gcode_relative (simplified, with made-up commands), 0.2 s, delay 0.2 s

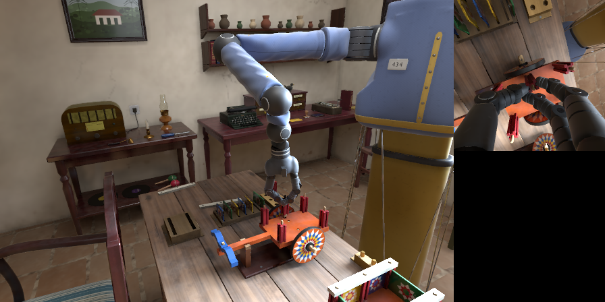R 633 -226 180, -13 3 -99, -69 71 11, 0, tips 0 -12 175, 15 20 178, -15 -4 172. Base. Camera 1353 223 676, -66 -67 -34, -70 71 -4

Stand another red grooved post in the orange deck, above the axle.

G91 G1 X0.0 Y0.1 Z-0.7
